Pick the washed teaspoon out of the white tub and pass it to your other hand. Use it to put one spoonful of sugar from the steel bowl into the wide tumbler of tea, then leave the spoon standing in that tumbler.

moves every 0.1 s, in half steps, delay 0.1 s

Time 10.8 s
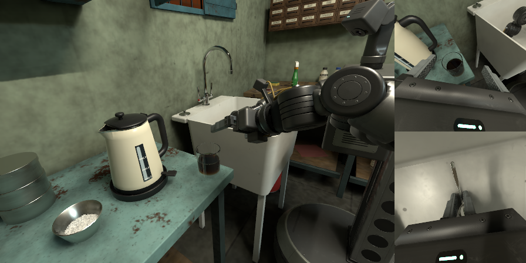C524 R531664483473595485420487559010e604578513 L521559371449550570585538536110e599546282

R500500500500500500497
hold
R500500500500500500497
hold
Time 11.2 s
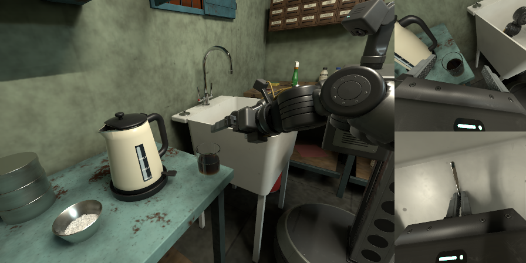C524 R531664483473595485420487559005e604578513 L521559371449550570585538536110e599546282

hold
R500484500499498502500 L504490502498504499460
R502464501 L507480503497506501460
R505434504498498504504 L514466509496512500460
R512414503497498503500 L519454511494516499500
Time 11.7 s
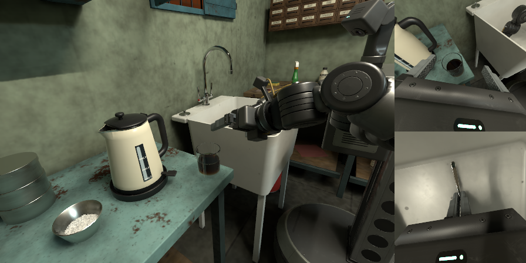C524 R531661483473595485420486558004e604576515 L521557372450550571586538534110e599545283

R515398496496496505500 L523440513492522498500
R523392489495496506500 L526430514491524500460
R532394478494494508500 L530428516491526500460
R540398470491494509500 L533428520491526500460
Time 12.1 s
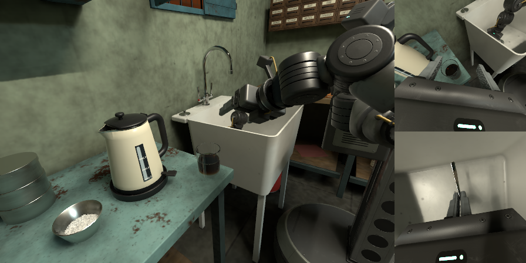C524 R534641482469593482419484557005e607566526 L525545374461554574590539519075e594539284

R543402465491494509500 L537432526491524500470
R544402463493494510500 L540436534492524498500
R545402459493492510500e512446526 L542440537494522499500
R545402459493492510500e511436523 L545444541494520499500
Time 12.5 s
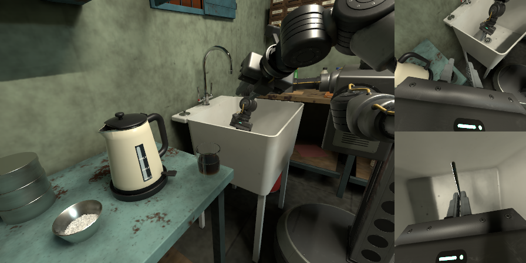C524 R543621475463590476418481555005e611558534 L533531379474559576592540501030e587529287

R547402460491494509500 L548448544493518501500
R547402460491494509500e512438512 L551452548494518499500
R546402462493492510500e516420512 L552458550496518500500
R544402463493492510500e518416508 L550460549496516500500
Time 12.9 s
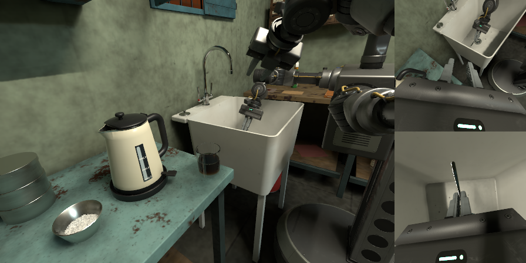C524 R552601467458585470418477552005e614546539 L543521388484564576591539486030e585517291

R542400462493492510500 L550462549497514501500
R544400463493494510500 L553462553498514499500
R543398465492494512500 L554464556498512499500
R540398466492494512500 L552466555496512500500
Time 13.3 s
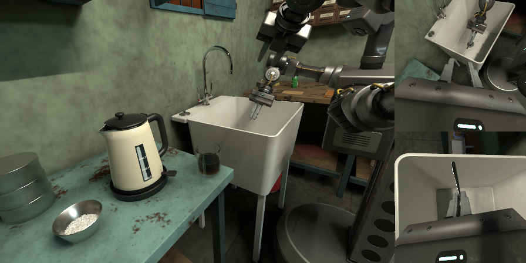C524 R561580460453581464417473549005e618530540 L553513398492566575589538476030e585506296

R537396468492492512500 L552466555496512500500
R536394470492492512500 L552466555498514499500
R533394476492492512500 L552468555498512499500
R531394477492494512500 L548472553498512499500
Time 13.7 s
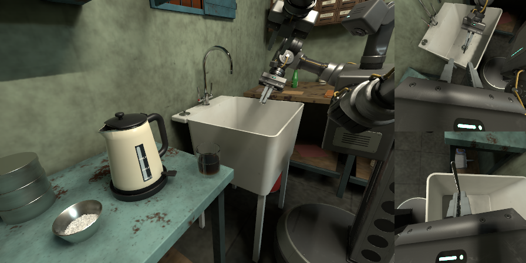C524 R569559453448574458417468547005e622517539 L564506410498569573587537467030e586496303

R527390479492494512500 L543480551498510499500
R525390485493494515500 L534492546498508499500
R521392488493494515500 L522506543
R519402487494494513500 L513516539500504500500
